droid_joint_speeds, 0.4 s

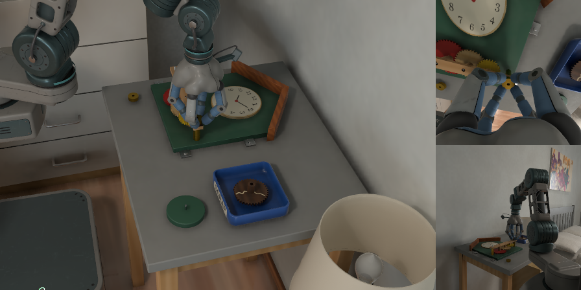R joints 27 3 10 109 0 61 87, 509 -251 67, 0 0 -100, -46 -89 0, 19, tips 0 -19 156, 19 0 156, 0 19 156, -19 0 157. Torso joints 509. Base. Camera 256 -1266 937, 21 71 -67, 97 -25 4

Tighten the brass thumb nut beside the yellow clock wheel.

[0.00, 0.00, -0.01, -0.01, 0.00, 0.01, 0.00, 0.85, 0.000, -0.061, 0.031, 0.086, 0.000, 0.053, 0.003, 0.089, 0.053, -0.093, 0.000, 0.055, 0.000, 0.000, 0.000, 0.000]
